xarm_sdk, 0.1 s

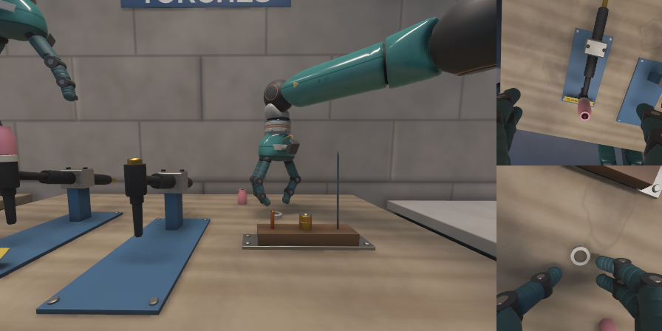R 624 -147 45, -4 4 -100, -19 98 4, 38, tips 0 -28 146, 12 27 147, -12 27 147. L 582 314 257, 0 0 -100, 0 -100 0, 126, tips 0 75 145, 12 -74 147, -12 -74 147. Base. Camera 187 -14 161, 98 -15 -9, -15 -99 0
right.set_servo_cartesian([623.6, -146.6, 44.5, 177.5, -1.9, -169.1])
right.set_gripper_position(255)
right.move_thumb(0.0, -28.1, 145.8)
right.move_index(11.5, 26.7, 146.8)
right.move_middle(-11.5, 26.8, 146.8)
left.set_servo_cartesian([581.7, 314.3, 257.0, 180.0, 0.0, 0.1])
left.set_gripper_position(850)
left.move_thumb(0.0, 75.1, 145.4)
left.move_index(11.5, -74.1, 146.5)
left.move_middle(-11.5, -74.1, 146.5)
base.move(0.0, 0.0, 0.0)

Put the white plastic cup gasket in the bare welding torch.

right.set_servo_cartesian([624.0, -147.0, 43.5, 180.3, -0.3, -165.6])
right.set_gripper_position(253)
right.move_thumb(0.0, -28.8, 145.8)
right.move_index(11.5, 26.6, 146.8)
right.move_middle(-11.5, 26.6, 146.9)
left.set_servo_cartesian([581.8, 314.1, 256.8, 180.0, 0.0, 0.1])
